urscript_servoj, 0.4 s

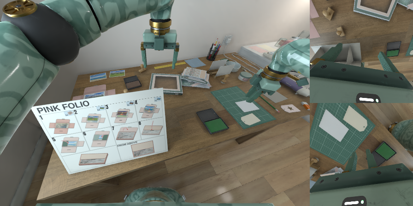R joints 88 66 -71 85 123 -118 -9, 528 -457 150, -1 -1 -100, -92 39 1, 28. L joints 119 -4 -94 48 147 -120 -92, 591 -19 285, 0 -1 -100, -9 -100 1, 108. Torso joints 236. Base. Head 0 50. Camera 187 0 515, 64 0 -77, 0 -100 0
servoj([1.5313, 1.1480, -1.2307, 1.4802, 2.1483, -2.0659, -0.1608]) # right
rq_move(191) # right
servoj([2.0738, -0.0706, -1.6361, 0.8319, 2.5580, -2.0890, -1.6107]) # left
rq_move(4) # left
set_torso([0.236])
set_base([0.000, 0.000, 0.0000])
set_head([-0.0007, 0.8733])

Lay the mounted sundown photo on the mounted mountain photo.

servoj([1.5309, 1.1470, -1.2306, 1.4783, 2.1479, -2.0655, -0.1621]) # right
servoj([2.0733, -0.0724, -1.6364, 0.8279, 2.5583, -2.0903, -1.6120]) # left
set_base([0.007, -0.093, 0.1124])
